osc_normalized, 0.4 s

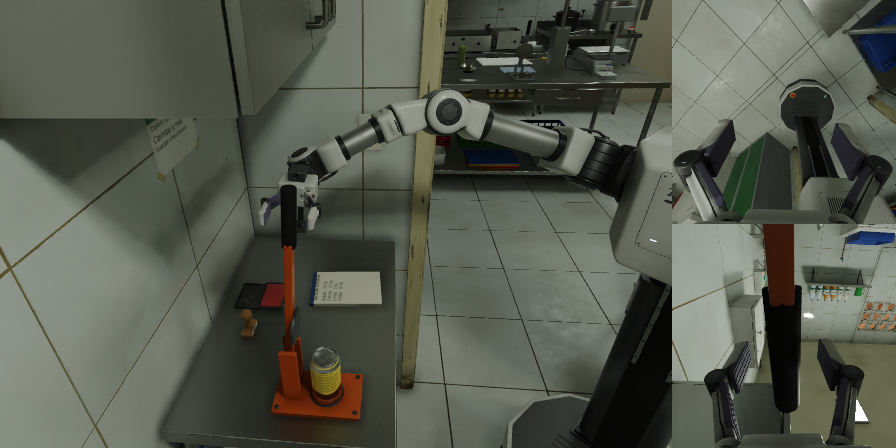R 770 -456 1285, 70 71 -1, -71 70 -8, 70. L 564 248 1326, 0 0 -100, 0 -100 0, 96. Camera 1092 107 1664, -52 -68 -52, -78 62 -4

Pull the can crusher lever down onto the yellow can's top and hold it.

[-0.001, 0.006, 0.005, 0.000, 0.000, 0.000, 0.38, 0.000, 0.000, 0.000, 0.000, 0.000, 0.000, -1.00]
